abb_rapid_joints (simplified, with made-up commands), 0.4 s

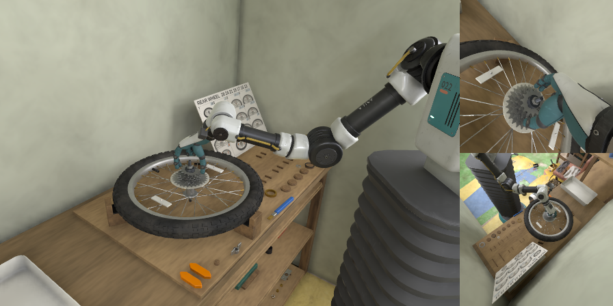R joints 31 13 73 -2 -70 23, 599 -369 941, 1 2 -100, 90 -44 0, 76, tips 15 1 125, 24 92 126, 6 92 125, -10 41 61, -21 39 56. Torso joints 444. Base. Camera 554 583 1477, -8 -89 -45, -100 7 4
MoveAbsJ [31.1,12.5,73.3,-2.1,-69.8,23.3], v10, fine, tool0;
g_MoveTo 76.0;
Set_thumb [15.0,1.3,124.7];
Set_index [23.8,92.3,125.7];
Set_middle [6.5,92.3,125.2];
Set_ring [-9.9,41.1,60.7];
Set_little [-21.2,39.3,55.6];
Set_torso [444.0];
Set_base [0.0,0.0,0.0];

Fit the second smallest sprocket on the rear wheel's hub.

MoveAbsJ [32.8,13.1,77.4,-1.4,-75.4,22.6], v100, fine, tool0;
g_MoveTo 76.5;
Set_thumb [15.0,1.1,124.7];
Set_index [23.7,92.6,125.6];
Set_middle [6.4,92.9,125.2];
Set_ring [-9.8,40.1,65.8];
Set_little [-21.5,39.1,58.5];
Set_base [0.0,-0.1,0.0];
